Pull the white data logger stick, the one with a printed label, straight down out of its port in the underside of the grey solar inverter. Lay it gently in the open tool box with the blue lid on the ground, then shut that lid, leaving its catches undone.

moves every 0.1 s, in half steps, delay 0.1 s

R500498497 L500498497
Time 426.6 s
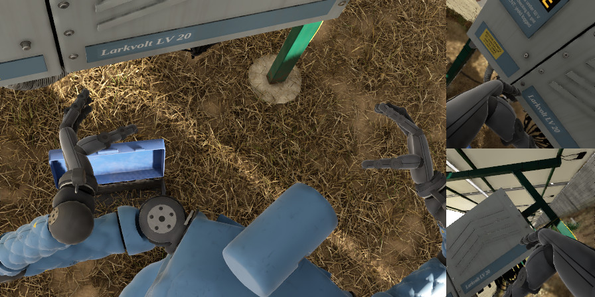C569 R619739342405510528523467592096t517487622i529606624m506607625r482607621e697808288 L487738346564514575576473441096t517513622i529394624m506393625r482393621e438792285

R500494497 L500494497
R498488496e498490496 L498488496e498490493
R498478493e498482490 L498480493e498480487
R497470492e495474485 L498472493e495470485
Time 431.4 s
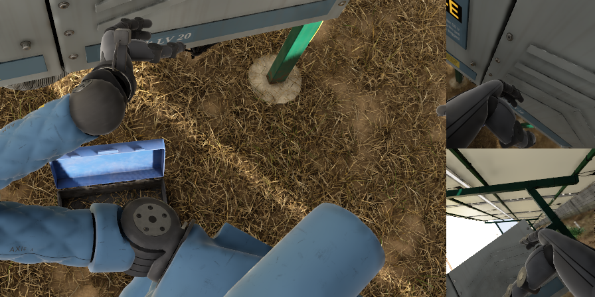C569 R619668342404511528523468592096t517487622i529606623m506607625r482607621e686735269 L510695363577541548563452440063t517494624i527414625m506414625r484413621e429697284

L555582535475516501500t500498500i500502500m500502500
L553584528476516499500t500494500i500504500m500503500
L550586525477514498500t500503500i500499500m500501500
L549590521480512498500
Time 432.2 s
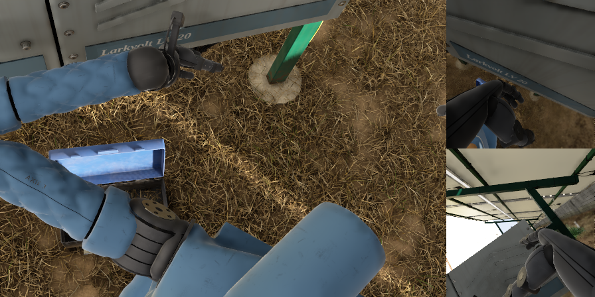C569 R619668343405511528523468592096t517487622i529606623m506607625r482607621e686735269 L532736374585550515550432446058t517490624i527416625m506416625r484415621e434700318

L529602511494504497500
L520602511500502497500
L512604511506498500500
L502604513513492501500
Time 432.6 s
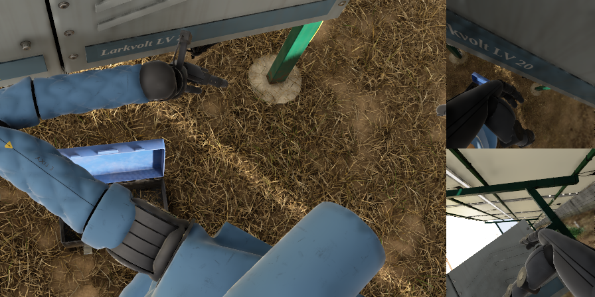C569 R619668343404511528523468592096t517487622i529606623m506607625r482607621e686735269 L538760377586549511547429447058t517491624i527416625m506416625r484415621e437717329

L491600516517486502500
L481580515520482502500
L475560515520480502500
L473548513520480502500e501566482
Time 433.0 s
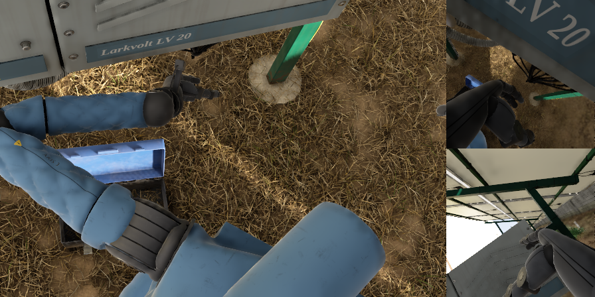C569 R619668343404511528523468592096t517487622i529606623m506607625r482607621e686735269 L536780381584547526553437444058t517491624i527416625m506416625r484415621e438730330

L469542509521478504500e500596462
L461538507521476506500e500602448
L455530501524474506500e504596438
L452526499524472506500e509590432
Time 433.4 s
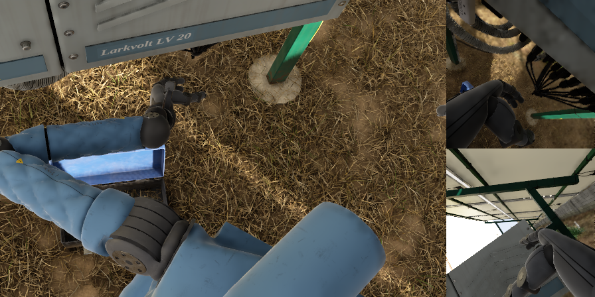C569 R619668342404511528523468592096t517487622i529606623m506607625r482607621e686735269 L529790385577544547564447444058t517491624i527416625m506416625r484415621e438746322

L450518494524470506500e512580429
L447510492524470509500e518576423
L446502487524470509500e525576416
L446498485523470511500e533572410
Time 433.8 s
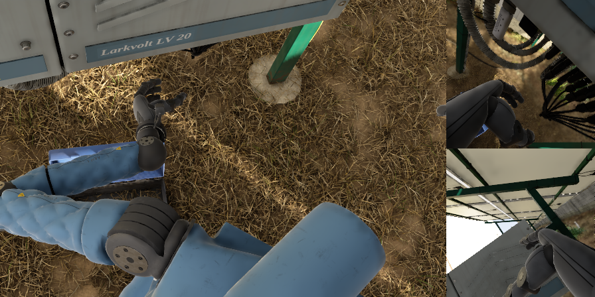C569 R619668342404511528523468592096t517487622i529606623m506607625r482607621e686735269 L516793385561537570578461452058t517491624i527416625m506416625r484415621e439764306

L444492483523470511500e540566408
L442488483523470511500e547558410
L441482480522470512500e553554412
L443476479522470512500e560548416
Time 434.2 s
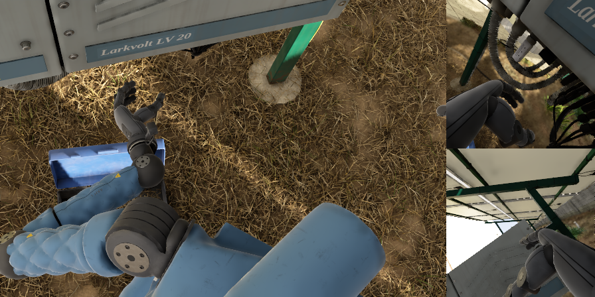C569 R619668342404511528523468592096t517487622i529606624m506607625r482607621e686735269 L503792382541528587590475465058t517491624i527416625m506416625r484415621e447778286

L441474475522470512500e566540419
L440470473522470512500e570534426
L440468473520468511500e576532434
L440466471519468512500e568524449
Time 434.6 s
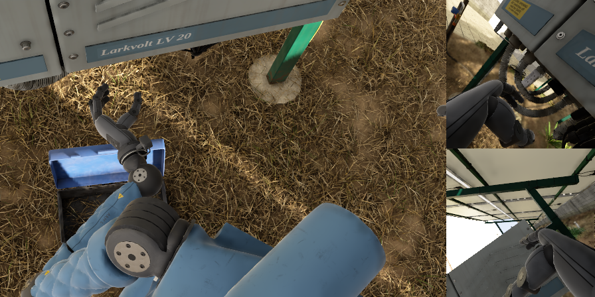C569 R620668342404511528523468592096t517487622i529606624m506607625r482607621e686735269 L489785377518517597598488484058t517491624i527416625m506416625r484415621e460786267

L440464468519468512500
L440462468519470512500
L450466475516474509500
L461476480513480507500
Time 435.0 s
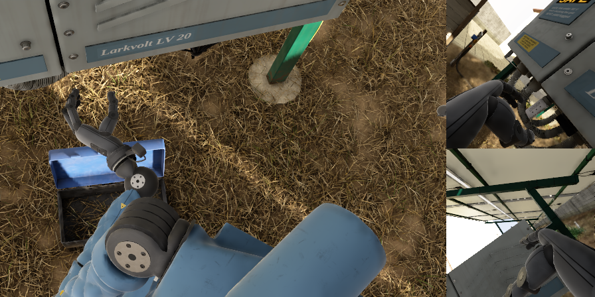C569 R620668342404511528523468592096t517487622i529606623m506607625r482607621e686735269 L475777371494504600600498506058t517491624i527416625m506416625r484415621e471789258

L478486488507488504500
hold
hold
hold
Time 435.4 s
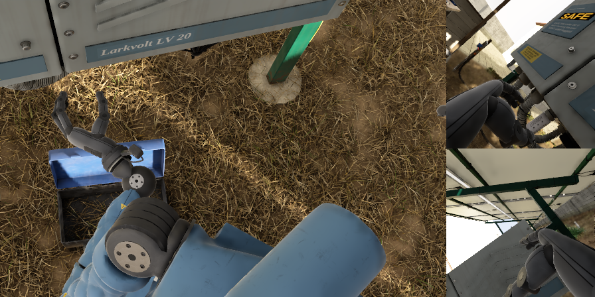C569 R620668342404511528523468592096t517487622i529606624m506607625r482607621e686735269 L471775369486500599599500514058t517491624i527416625m506416625r484415621e473790257

hold
hold
L500496497
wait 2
L496498518500494500500t500498500i500501500m500502500r500502500e502514532
L494498541500488500500t500496500i500502500m500501500r500504500
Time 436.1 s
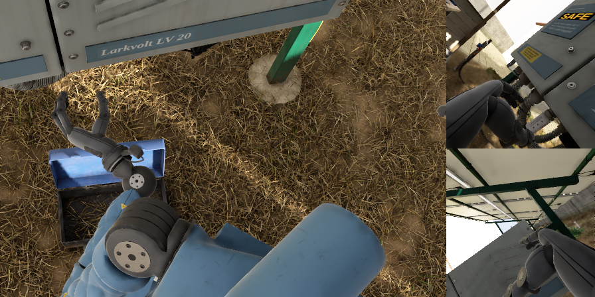C569 R620668342404511528523468592096t517487622i529606623m506607625r482607621e686735269 L471775369486500599599500514058t517491624i527416625m506416625r484415621e473790257

L492500558500486500500t500484499i499508500m500504500r500503500
L490502563500484500500t500498500i500501500m500501500
L490500557500488500500i500500499m500501500
L490498546500494500500i500498500e509512558
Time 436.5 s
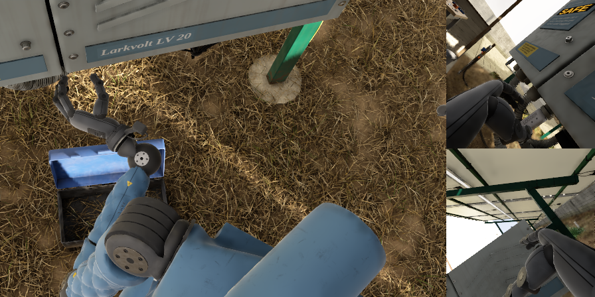C569 R620668343404511528523468592096t517487622i529606623m506607625r482607621e686735269 L469775381476499597597500524045t517481623i526421625m506419625r484418621e478797273

L490496534t500503500e500506544
L491498527e500502533
L493498516e501500520
Le500500508
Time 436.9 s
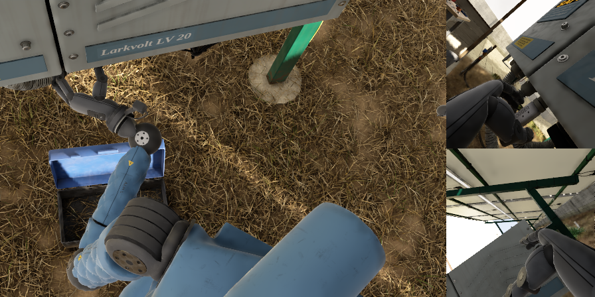C569 R620668342404511528523468592096t517487622i529606623m506607625r482607621e686735269 L467775390473499596596500527052t517487624i527419625m506418625r484418621e479798282

hold
hold
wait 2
Lt500495500i500505500m500505500r500505500
hold
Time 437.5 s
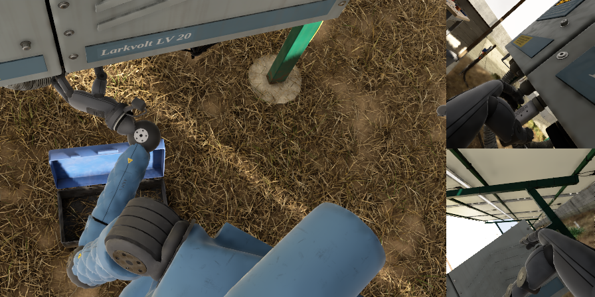C569 R620668342404511528523468592096t517487622i529606623m506607625r482607621e686735269 L467775391473499596596500527052t517487624i527419625m506419625r484419621e479798283

Lt500495500i500505500m500505500r500505500
Lt500496500i500505500m500505500r500505500
Lt500496500i499505500m500505500r500505500
Lt500496500i499506500m500505500r500505500
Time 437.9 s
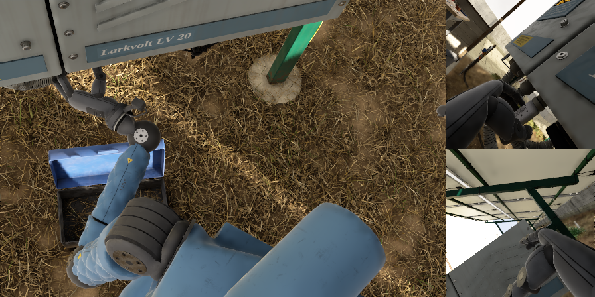C569 R620668342404511528523468592096t517487622i529606623m506607625r482607621e686735269 L467775391473499596596500527039t517481624i526426625m506426625r485426621e479798283

Lt500496500i499506500m500505500r500505500
Lt500496500i499506500m500505500r500505500
Lt500496500i500501500m500505500r500505500
Lt500496500m500501500r500505500
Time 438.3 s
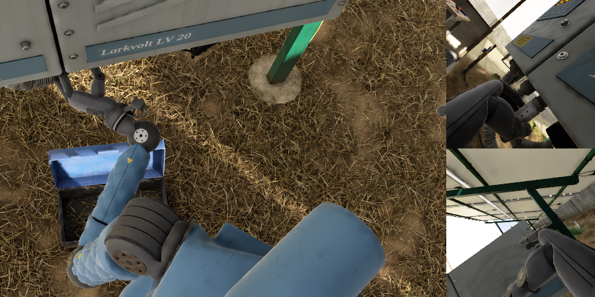C569 R619668342404511528523468592096t517487622i529606623m506607625r482607621e686735269 L467775391473499596596500527029t517476624i525432625m506431625r485431621e479798283

Lt500495500r500501500
Lt500491498i499507498m500504498r500502499
Lt502474491i499518495m500510497r500506498
Lt505459480i498527490m500515494r501508497
L501500499t506456477i498528489m500516494
L501506499t506456476i498529488m500517493r501508498
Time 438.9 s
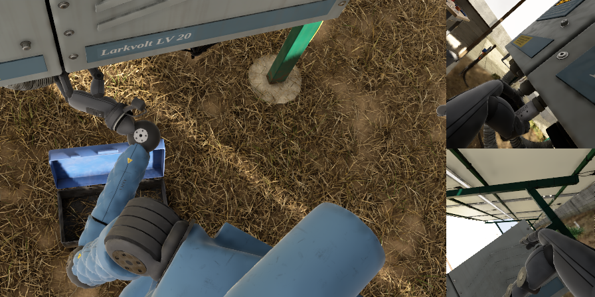C569 R619668342404511528523468592096t517487622i529606624m506607625r482607621e686735269 L467775391473499596596500527023t517472623i525433625m506433624r486433621e479798283

L501512499t506456477
L501516499
L501526499
L497522497
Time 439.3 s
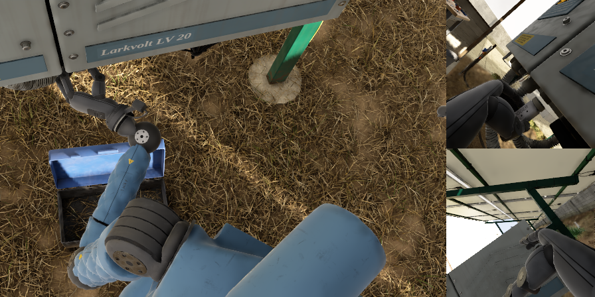C569 R620668342404511528523468592096t517487622i529606623m506607625r482607621e686735269 L467778391473500596596500527022t517472623i525433625m506433624r486433621e480799283

L498522496
L498522496
L500518497e499498501
hold
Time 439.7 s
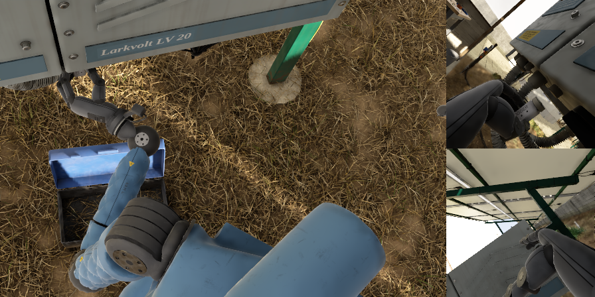C569 R620668342404511528523468592096t517487622i529606623m506607625r482607621e686735269 L467784391473499596596500527022t517472623i525433625m506433624r486433621e480799281

L499500499
hold
hold
L508504486496504502500
L519512474489508506500
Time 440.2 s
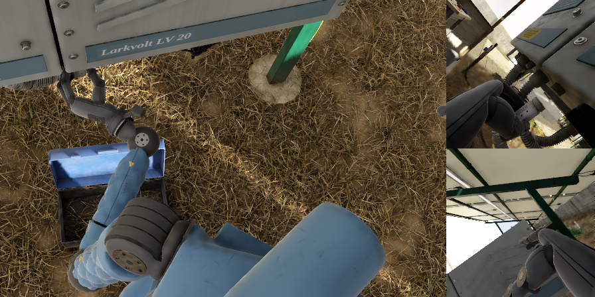C569 R620668342404511528523468592096t517487622i529606623m506607625r482607621e686735269 L467785391473499596596500527022t517472623i525433625m506433624r486433621e480798281

L527520462483514509500
L534526455479520510500
L540532455476522511500e473478447
L543536461476522511500e472478457
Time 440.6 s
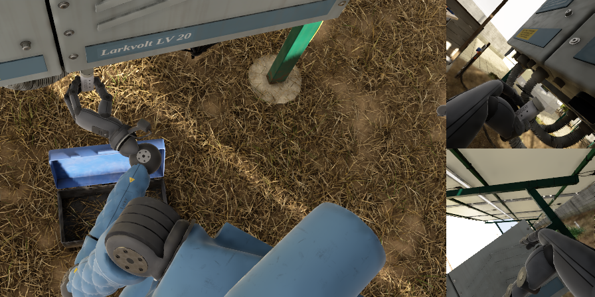C569 R620668342404511528523468592096t517487622i529606624m506607625r482607621e686735269 L473790383483510598598509516022t517472623i525433625m506433624r486433621e477796271

L544538470476522513500e477480470
L543542478476522513500
L545542482475522512500
L545544485475522512500
